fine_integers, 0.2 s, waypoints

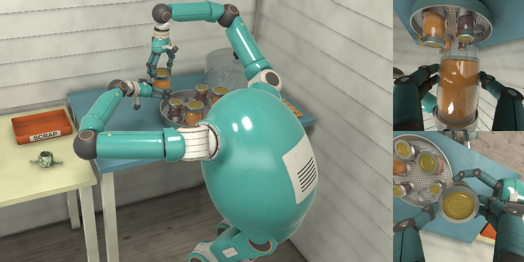R 450 -50 275, 0 -1 -100, 6 100 -1, 69, tips 0 -44 145, 12 42 147, -12 42 146. L 450 -46 198, -9 -93 -35, 100 -10 0, 67, tips 0 43 145, 12 -41 147, -12 -41 146. Base. Camera -568 1186 1058, 47 -69 -55, -81 -59 5
44999,-5003,27546,939,31370,-118,6885,0,-4390,14501,1151,4240,14666,-1152,4171,14644,45032,-4641,19762,15502,14049,-10795,6746,0,4344,14533,1152,-4132,14653,-1151,-4092,14649,0,0,0

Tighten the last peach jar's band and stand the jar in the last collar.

44991,-4996,27638,8097,30296,-130,5440,0,-680,13460,1151,1177,14096,-1151,1201,14044,45045,-4640,19740,15482,14063,-10810,5252,0,683,13554,1152,-961,13955,-1151,-825,13939,2,-1,1
